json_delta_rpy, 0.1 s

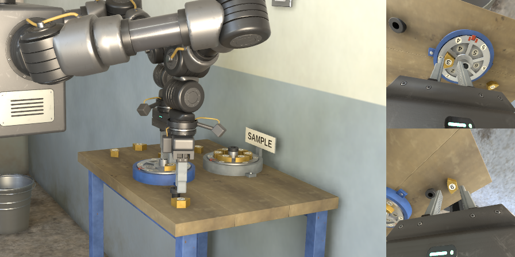R 369 -272 52, -1 0 -100, -45 -89 1, 42. L 443 -86 65, 0 0 -100, 5 100 0, 31. Base. Camera -367 -1484 500, 52 83 -22, 85 -53 3

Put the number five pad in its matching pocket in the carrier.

{"right": {"position": {"x": 8.6, "y": 19.5, "z": 5.8}}, "left": {"position": {"x": -1.5, "y": 21.7, "z": 3.3}, "rotation": {"roll": 0.0, "pitch": 0.0, "yaw": 5.7}, "grip": 0.37}}
